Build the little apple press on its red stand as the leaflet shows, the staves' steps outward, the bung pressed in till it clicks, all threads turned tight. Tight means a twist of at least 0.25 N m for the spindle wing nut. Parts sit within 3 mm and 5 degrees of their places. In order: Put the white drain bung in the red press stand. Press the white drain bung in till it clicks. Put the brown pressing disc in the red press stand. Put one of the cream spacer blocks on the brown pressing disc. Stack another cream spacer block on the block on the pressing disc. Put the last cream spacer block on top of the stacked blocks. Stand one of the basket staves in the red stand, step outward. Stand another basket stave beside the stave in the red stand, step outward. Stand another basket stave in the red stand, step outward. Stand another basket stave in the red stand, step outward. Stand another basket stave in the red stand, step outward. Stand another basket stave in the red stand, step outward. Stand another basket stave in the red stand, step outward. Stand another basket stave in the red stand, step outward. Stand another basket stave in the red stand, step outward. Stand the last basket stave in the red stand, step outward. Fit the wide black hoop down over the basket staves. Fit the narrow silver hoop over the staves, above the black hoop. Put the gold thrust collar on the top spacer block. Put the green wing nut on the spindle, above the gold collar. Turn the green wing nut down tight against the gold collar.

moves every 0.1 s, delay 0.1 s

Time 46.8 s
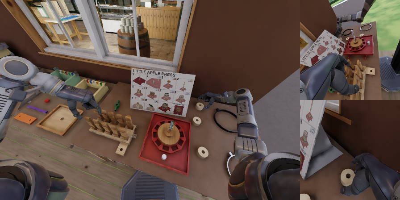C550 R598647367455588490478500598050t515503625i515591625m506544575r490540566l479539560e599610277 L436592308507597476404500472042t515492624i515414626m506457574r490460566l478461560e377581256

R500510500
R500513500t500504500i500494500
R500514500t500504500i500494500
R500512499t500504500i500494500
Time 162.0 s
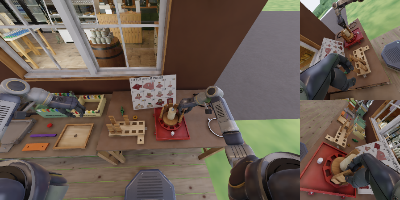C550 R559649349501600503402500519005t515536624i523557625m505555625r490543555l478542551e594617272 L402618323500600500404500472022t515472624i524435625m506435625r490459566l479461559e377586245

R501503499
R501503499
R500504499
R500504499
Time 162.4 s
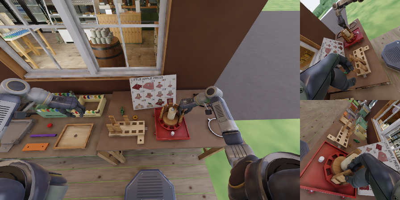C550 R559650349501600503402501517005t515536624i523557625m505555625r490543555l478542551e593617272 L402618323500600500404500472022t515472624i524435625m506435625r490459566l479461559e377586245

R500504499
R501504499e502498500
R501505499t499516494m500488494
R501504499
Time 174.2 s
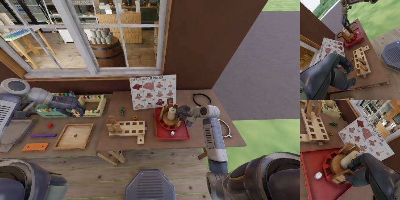C550 R553654340504600503438500578005t516537625i524557625m507557626r490543556l478542551e571633249 L402618323500600500404500472022t515472624i524435625m506435625r490459566l479461559e377586246

hold
R501500499
hold
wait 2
R501500499t501510497i499495498m500495498 L504502500500497500500t500506500i500494500m500494500
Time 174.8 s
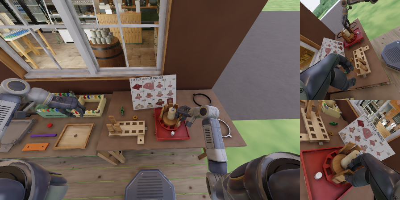C550 R553655340504600503438500578005t516537625i524557625m507557626r490543556l478542551e571633249 L402618323500600500404500472022t515472624i524435625m506435625r490459566l479461559e377586246

Rt500501500i500499500m500499500 L508506501500493500500
Rt500498500i500501500m500501500 L513513502500488500500
Rt500498500i500503500m500503500 L518519503500483500500
R500497499t500497499i500504499m500504499 L524524504500478501500
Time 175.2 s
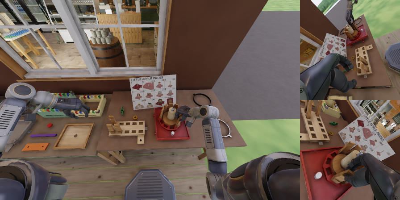C550 R553655340504600503438500578010t516534625i524559625m507558626r490543556l478542551e571634249 L407624325500600499411500455033t515477624i524429625m506430625r490459566l479461559e379591242

R500493498t500493499i500508500m500508499r500499502l500499501 L529529506501473501500e511522483
R501488498t500494499i500505500m500506499r500500504l501498505 L531532507501471500500
R501483499r500499503l500499503 L532532507501470500500
R502476499500499500500t499499500i499500500r500498506l501499505e518493511 L533533507501469500500
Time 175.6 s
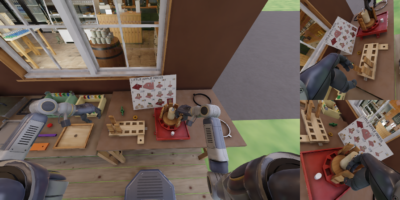C550 R553650340504600503438500578022t516528624i524565625m507565625r490542559l478540554e573633251 L420638328500600499438499421033t515477624i524429625m506429625r490459566l479461559e385602236

R502472497500497500500m499500500l501499504 L533533507501469500500
R504471495500493500500r500501503 L532531507500470500500
R506474492499489501500t500501500m500499500r500500502l500500502 L530529507501471500500
R508480489499484501500r500500502 L525525506501475501500
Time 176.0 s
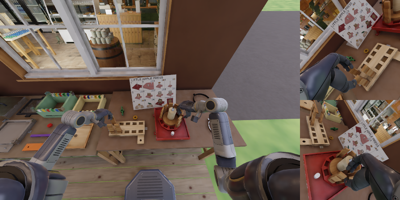C550 R554638338503600503430500571022t515528624i523565625m506565625r490541564l478539558e582629256 L434653332501600500479500402033t515477624i524429625m506429625r490459566l479461559e398617236

R510486485499480501500l500500501 L519520504500480501500
R511492483499477501500 L513515503500486501500
R511496483499475500500 L508509501500492501500
R510497485500478500500r500499501 L503504500500496500500
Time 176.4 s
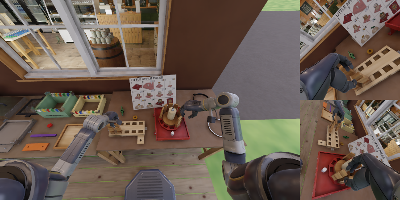C550 R559634331501600503410500543021t515529624i523565625m507565625r490541566l478539559e589625259 L440660334500600499502499400033t515477624i524429625m506429625r490459566l479461559e409625237

R508498488500483500500e513492503
R505499491499488500500e513492502
R503499494499492500500e510493502
R502499497e505496501
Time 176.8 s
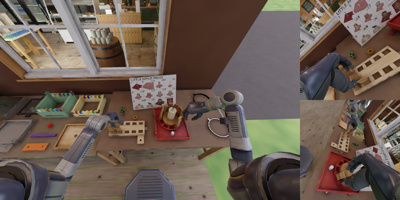C550 R561633327501600503403500524021t515529624i523565625m507565625r490540566l478539559e594622259 L441660334500600499503499400033t515477624i524429625m506429625r490459566l479461559e409625237

hold
hold
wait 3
R498500498 L498500499
hold
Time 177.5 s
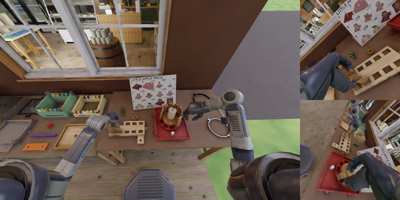C550 R562633327501600502403500523021t515529624i523565625m507565625r490540566l478539559e594622259 L440660334500600499503499400033t515477624i524429625m506429625r490459566l479461559e409625237

hold
hold
L500504498t500495500i500504500m500505500
L499510497
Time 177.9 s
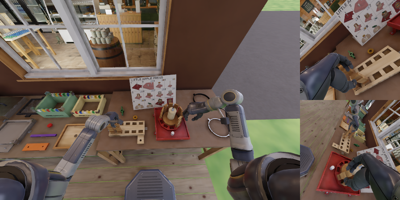C550 R561633327501600502403500523021t515529624i523565625m507565625r490540566l478539559e594622259 L440660334500600499503499400033t515477624i524429625m506430625r490459566l479461559e409625237

L499513497t500495500i500504500m500505500
L500514498t500496500i500504500m500505500
L500512499t500496500i500504500m500505500
L500508499t500496500i500505500m500505500
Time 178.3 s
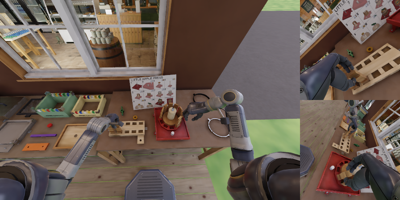C550 R561633327501600502403500523021t515529624i523565625m507565625r490540566l478539559e594622259 L440666333500600499503499400020t515471624i524435625m506437625r490459566l479461559e410625235

L500504499t500496500i500505500m500505500
Lt500496500i500505500m500505500
Lt500496500i500505500m500505500
Lt500496500i500505500m500505500
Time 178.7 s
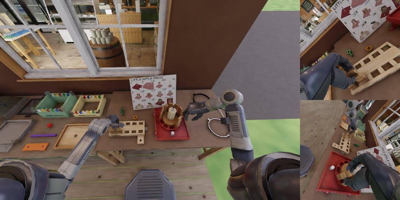C550 R561633327501600502403500523021t515529624i523565625m507565625r490540566l478539559e594622259 L440668333500600499503499400010t515466624i524441625m506443625r490459566l479461559e410626235

Lt500501500i500505500m500500499
Lt500496499i499501500m500502499
Lt501489496i498503498m500505497r500500498l500500499
Lt502482494i498506497m500508497r500500497l500500497
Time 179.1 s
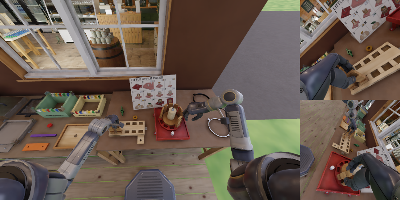C550 R561633327501600502403500523021t515529624i523565625m507565625r490540566l478539559e594622259 L440668333500600499503499400008t515466625i524444626m506444625r490459566l479461559e410626235

Lt502481493i499508496m499508496
Lt501483494i499508497r500500497l501500497
Lm499509496r500500497
L500497499r500500497l501499498
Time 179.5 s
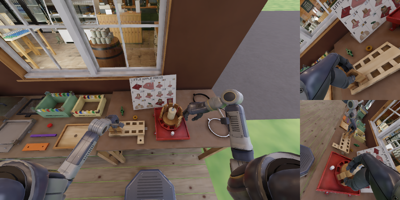C550 R561633327501600502403500523021t515529624i523565625m507565625r490540566l478539559e594622259 L440668333500600499503499400005t515464624i524444625m505445625r490460562l479461556e410626235

L500493499m500508496r500500497l500500498
L500487499
L500481499r500499497l500500498
L503474499500501500500
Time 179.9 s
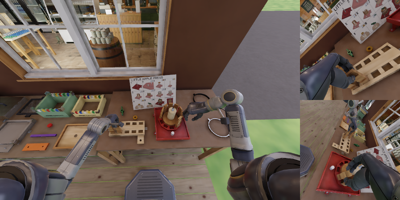C550 R561633327501600502403500523021t515529624i523565625m507565625r490540566l478539559e594622259 L440664333500600500503500400005t515464624i524444625m506445625r491460559l479461553e410625236

L507469500500503500500
L514469502500506500500r499499499l500499499
L523472503501510500500
L532478505501514500500
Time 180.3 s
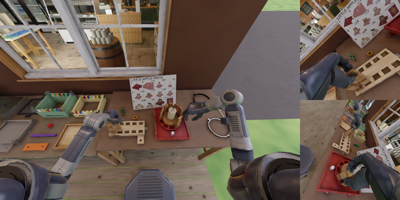C550 R561633327501600502403500523021t515529624i523565625m507565625r490540566l478539559e594622259 L445651334500600500496500400005t515464624i524444625m506445625r490458557l479460552e407624244

L539483506500517500500r500499499l500499499e492491535
L545487507500519500500e494489539
L548489507501520500500e498489541
L550490507501521499500e502488542
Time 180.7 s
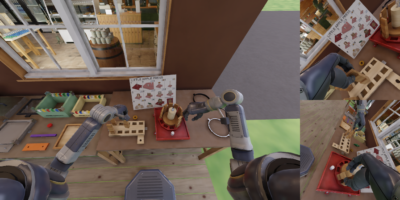C550 R561633327501600502403500523021t515529624i523565625m507565625r490540566l478539559e594622259 L463644337500600500469500405005t515464624i524444625m506445625r490457556l478458551e405620260

R500499499 L550491508500521499500e506486543
L549490508501521499500e510484543
L549490507501522499500e513483541
L549490507501522499500e517482540
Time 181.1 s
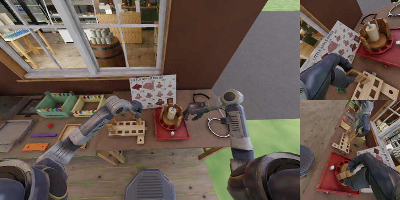C550 R561633327501600502403500524021t515529624i523565625m507565625r490540566l478539559e594622259 L485640341500600501440501420005t515464624i524444625m506445625r490457556l478458551e409612280

L549490508501521499500e521481539
L548491508500521499500e525480537
L547492507500520499500e529481533
L542497507501518499500e529485526
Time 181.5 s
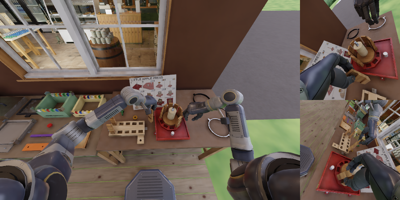C550 R561633327501600502403500523021t515529624i523565625m507565625r490540566l478539559e594622259 L507636345501600500417501444005t515464624i524444625m506445625r490457556l478458551e420604296

L536504506501516499500
L527512504501512499500
L518518502501508499500
L509521501500505500500
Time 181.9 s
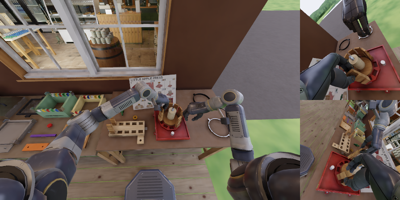C550 R561633327501600502403500524021t515529624i523565625m507565625r490540566l478539559e593622259 L522639347502600501407502463005t515464624i524444625m506445625r490457556l478458551e430601302

L503520500500502500500
L500515499
L498509499
hold
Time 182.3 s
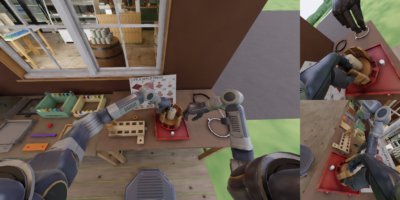C550 R561633327501600502403500523021t515529624i523565625m507565625r490540566l478539559e593622259 L524647348502600501406502466005t515464624i524444625m506445625r490457556l478458551e432604301

hold
L499499498
hold
hold
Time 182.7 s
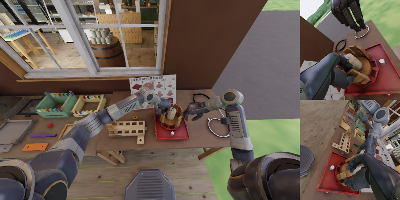C550 R561633327501600502403500523021t515529624i523565625m507565625r490540566l478539559e593622259 L524648348502600501406502466005t515464624i524444625m506445625r490457556l478458551e432604300

hold
L499500499501501500500
L499501499501502500500
L499501499501503500500
L500502498501504500500
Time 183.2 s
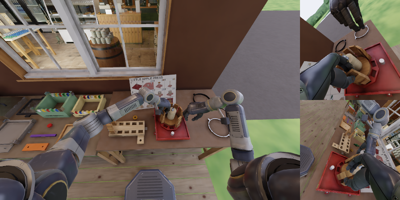C550 R561633327501600502403500523021t515529624i523565625m507565625r490540566l478539559e593622259 L524648348502600502405502468005t515464624i524444625m506445625r490457556l478458551e432604300

L500503498501504501500
L499503498
L499503499
L499504499
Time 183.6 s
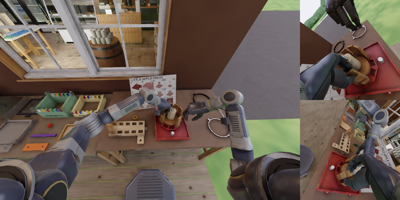C550 R561633327501600502403500523021t515529624i523565625m507565625r490540566l478539559e593622259 L524650348501600502404501472005t515464624i524444625m506445625r490457556l478458551e433605300

L499504499
L499504499
L499504499
L499503498
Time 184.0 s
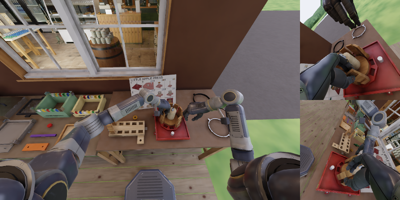C550 R561633327501600502403500523021t515529624i523565625m507565625r490540566l478539559e593622259 L524652348501600502404501472005t515464624i524444625m506445625r490457556l478458551e433605300

L499503498
L499504499
L499504499e500499501
L499503499e499498501
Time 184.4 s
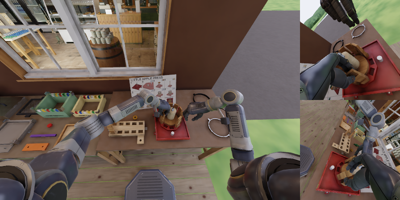C550 R561633327501600502403500523021t515529624i523565625m507565625r490540566l478539559e593622259 L524654348501600502404501472005t515464624i524444625m506445625r490457556l478458551e433606299

hold
hold
hold
L500500498t500491498i499504499m500504499
Lt500499500i500501500m500501500
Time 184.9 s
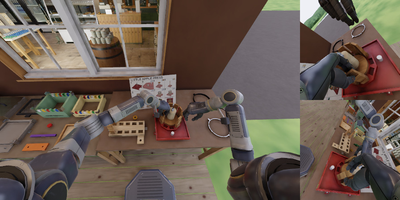C550 R561633327501600502403500523021t515529624i523565625m507565625r490540566l478539559e593622259 L524655348501600502404501472006t515465624i524444625m506445625r490457556l478458551e433606300

L499500499t500501500i500499500m500499500
L499499499t500502499i500497499m500497499
L499497499t500503499i500496499m500496499
L499493499t500508500i500491500m500490500r500501502l500501501
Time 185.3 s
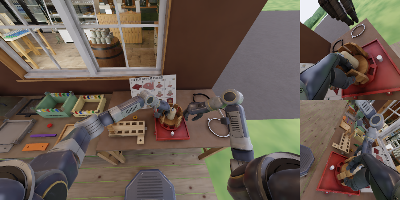C550 R561633327501600502403500523021t515529624i523565625m507565625r490540566l478539559e593622259 L524654348501600502404501472011t515467624i524441624m506442625r490457556l478458551e433606300

L499487499t500510501i500489501m500487501r500503503l501503503
L498481499i500491501r500502506l501502505
L497475499500499500500t500504500m500495500r500501504
L494472499500498500500r500500503l500500502
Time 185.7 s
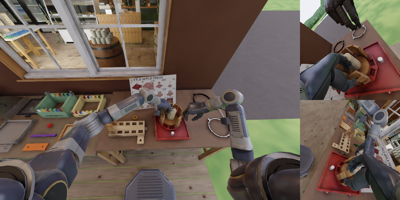C550 R561633327501600502403500523021t515529624i523565625m507565625r490540566l478539559e593622259 L524647348501600502404501471032t515477625i524430626m506429626r490460561l479461555e432603301

L487475499500495500500r500500502l500500502
L479480500500492500500r500500502e482495498
L469489500500489500500r500500502
L462498500500486500500r500500502l500500502
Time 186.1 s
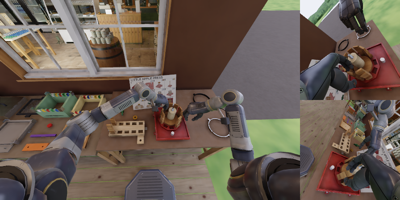C550 R561633327501600502403500524021t515529624i523565625m507565625r490540566l478539559e593622259 L515638348501600503408502460033t515477624i524429626m506429625r490460564l478461557e424602299

L456506499499484500500r500500502
L452510500499482500500
L451512500500482500500l501500501e475514470
L452512500500482500500e478512469
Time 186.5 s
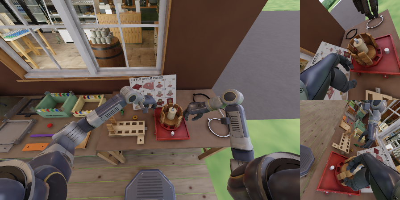C550 R561633327501600502403500523021t515529624i523565625m507565625r490540566l478539559e594622259 L495642349500600502422502437033t515477624i524429626m506429625r490460566l478461559e412609287

L452512501499482500500e483513469
L452512501499482501500e486513469
L451512500500482501500e489512469
L451512500500482501500e492512469
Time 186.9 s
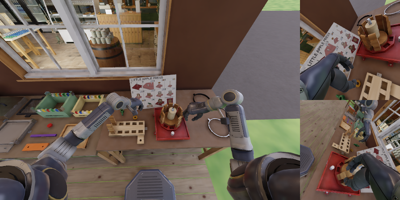C550 R561633327501600502403500524021t515529624i523565625m507565625r490540566l478539559e594622259 L473648349500600502443501418033t515477624i524429626m506429625r490460566l479461559e406615272

L452512500499481500500e495511471
L452512501499481500500e497509473
L452512501500482500500e499508475
L452512500500482500500
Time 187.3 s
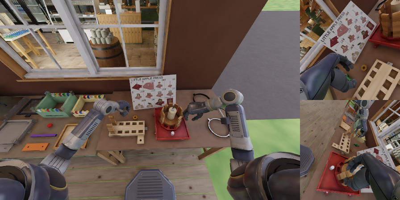C550 R561633327501600502403500523021t515529624i523565625m507565625r490540566l478539559e594622259 L451653350500600501469501405033t515477624i524429626m506429625r490460566l479461559e405620259

L453512500499482501500
L455511501499483501500
L462509501500486500500
L470507500500489500500e500501492
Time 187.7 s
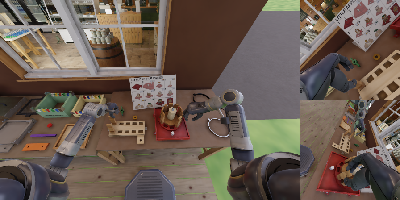C550 R561633327501600502403500523021t515529624i523565625m507565625r490540566l478539559e594622259 L432658350500600500494500400033t515477624i524429626m506429625r490460566l479461559e406623251

L479505499500492500500e499499496
L487503499500495500500
L494501499
L499499499500499501500
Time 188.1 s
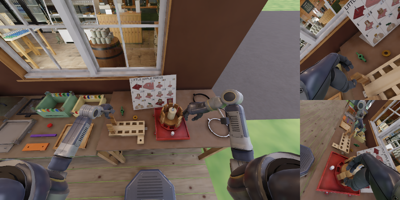C550 R561633327501600502403500523021t515529624i523565625m507565625r490540566l478539559e594622259 L425660351500600500502500400033t515477624i524429626m506429625r490460566l479461559e406623250

hold
hold
hold
hold
L500505498t500495500i500506500m500505500
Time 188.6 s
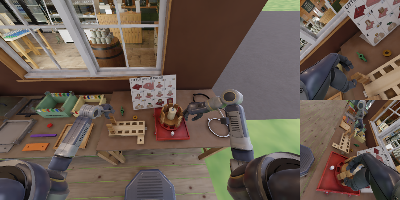C550 R561633327501600502403500524021t515529624i523565625m507565625r490540566l478539559e594622259 L425660350500600500503500400033t515477624i524429626m506429625r490460566l479461559e406623250

L500510497500499500500
L500513498i500506500m500505500
L500514498t500496500i500506500m500505500
L499512498t500496500i500506500m500505500
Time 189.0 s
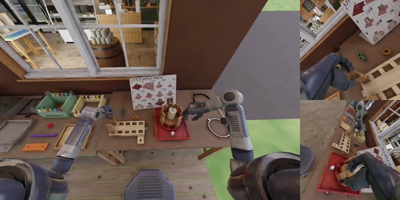C550 R561633327501600502403500523021t515529624i523565625m507565625r490540566l478539559e594622259 L425666350500600499504499400021t515472624i524437626m506435625r490460566l479461559e408624248

L500508499t500496500i500506500m500505500
L500504499t500496500i500506500m500505500
Lt500496500i500506500m500505500
Lt500496500i500507500m500505500
